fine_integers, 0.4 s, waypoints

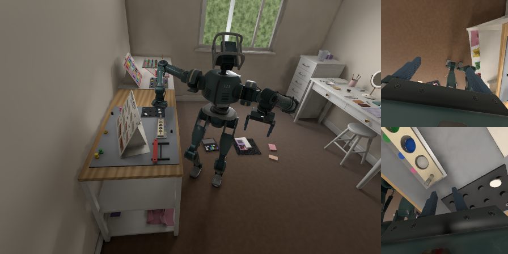R 242 -412 65, 0 0 -100, 17 -99 0, 36. L 478 327 319, 0 0 -100, 0 -100 0, 110. Base. Camera 1379 285 906, -76 -28 -59, -40 92 7
24179,-41164,6451,-31277,-2609,11,3645,47847,32735,31860,31407,2,1,11000,0,0,0

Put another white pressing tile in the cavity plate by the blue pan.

15717,-46551,5435,-31438,-867,62,3227,47833,32742,31812,31414,3,-2,11000,-3,9,-1
